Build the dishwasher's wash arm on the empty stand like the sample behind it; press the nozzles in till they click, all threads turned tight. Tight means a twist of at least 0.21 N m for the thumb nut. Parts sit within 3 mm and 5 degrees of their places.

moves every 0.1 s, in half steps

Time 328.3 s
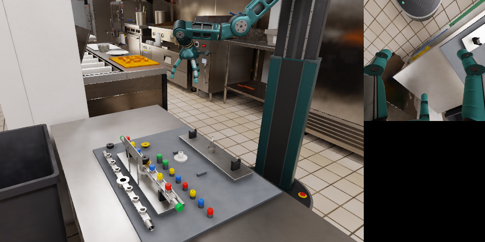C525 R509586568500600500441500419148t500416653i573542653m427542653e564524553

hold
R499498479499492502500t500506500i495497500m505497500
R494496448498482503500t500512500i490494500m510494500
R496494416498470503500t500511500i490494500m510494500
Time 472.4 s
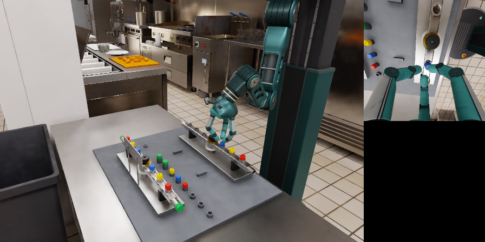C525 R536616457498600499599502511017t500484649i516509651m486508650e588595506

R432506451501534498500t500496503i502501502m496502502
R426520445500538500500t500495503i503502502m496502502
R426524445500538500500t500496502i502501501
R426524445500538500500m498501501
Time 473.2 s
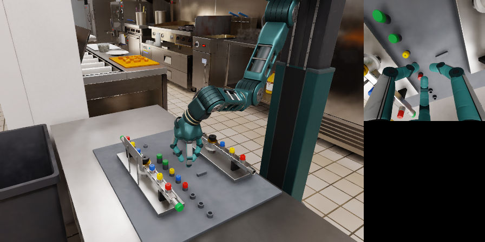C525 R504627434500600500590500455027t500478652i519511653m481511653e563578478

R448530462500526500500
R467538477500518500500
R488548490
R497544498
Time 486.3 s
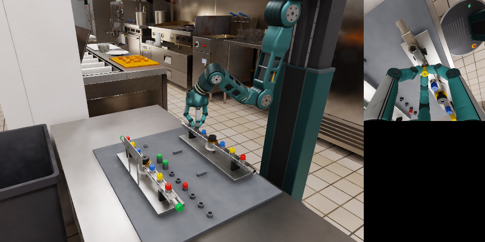C525 R516622497500600500590500457010t500488650i512507650m488507651e585595513

R502530501
R500524500
R500522500
R500510500
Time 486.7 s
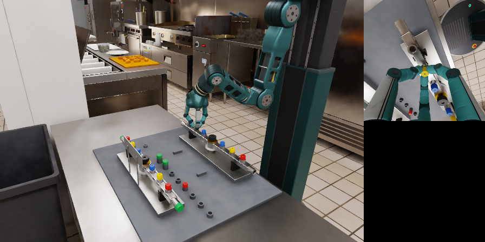C525 R516623497500600500590500457010t500488650i512507650m488507650e585595513

R500500500
R500498500
hold
hold
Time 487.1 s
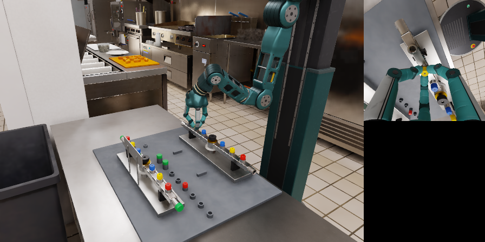C525 R516622497501600501590499457010t500487650i512507651m488507651e585595513

Rt500517491i478487485m522487485
Rt500501500i499500500m501500500
Rt500499500i501500500m499500500
Rt500499499
Rt500499499i501500499m499500499
Rt500498499i501501499m499501499
Rt500498500i502501500m498501500
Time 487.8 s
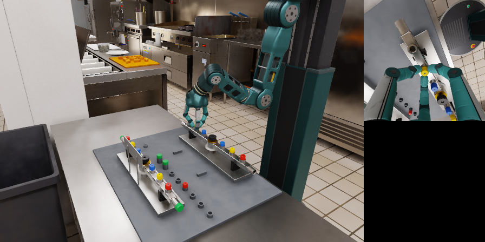C525 R516622497501600501590499457018t500483650i515509651m485509651e585595513

Rt500498500i502501500m498501500
R501486498m498501500
R500460496500498500500t500497501i502501501m498501501
R494458472500490500500t500497501i502501501m498501501
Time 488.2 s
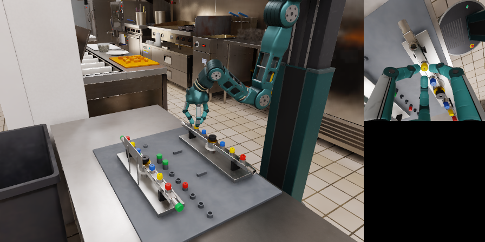C525 R516618497501600501591499458022t500481651i517510651m483510651e583595512

R489480436500480500500t500497501i502501501m498501501
R487502410500472500500t500498501
R485514402500468500500
R483518401498466499500
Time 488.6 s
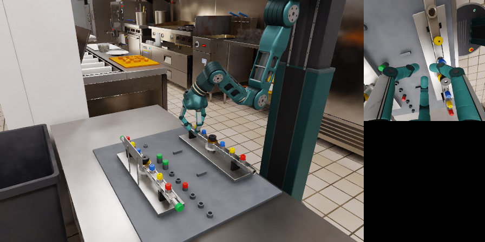C525 R513618477501600501598499479026t500478652i518511652m482511652e577593506

R485518402497466501500
R485518402499468502500
R485520402497468501500
R485518402497468501500
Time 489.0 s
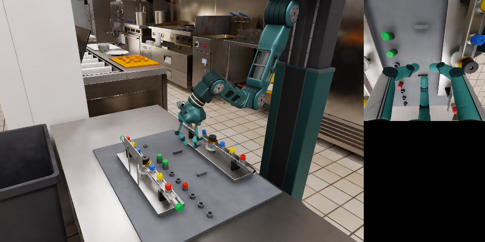C525 R510622455501600501600499504026t500478652i518511652m482511652e572590497

R485518402497468501500
R483518401497468501500
R483518401497468501500
R484520404499468502500
